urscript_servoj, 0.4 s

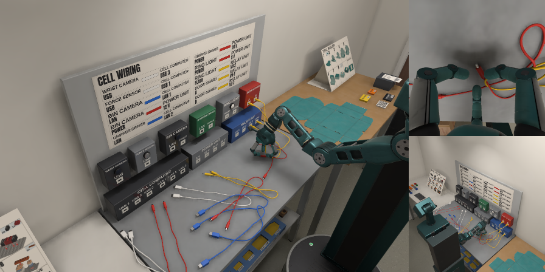R joints 100 42 71 38 -97 117, 59 -532 24, 0 0 -100, -90 44 0, 32, tips 0 -24 137, 21 12 137, -21 12 137. Torso joints 584. Base. Camera 1048 21 976, -57 -55 -61, -70 71 1
servoj([1.7378, 0.7285, 1.2370, 0.6683, -1.7007, 2.0397])
rq_move(200)
set_thumb([0.000, -0.024, 0.137])
set_index([0.021, 0.012, 0.137])
set_middle([-0.021, 0.012, 0.137])
set_torso([0.584])
set_base([0.000, 0.000, 0.0000])

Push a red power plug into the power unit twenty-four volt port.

servoj([1.7414, 0.6906, 1.2308, 0.6449, -1.6250, 2.0644])
set_base([0.000, 0.000, -0.0004])
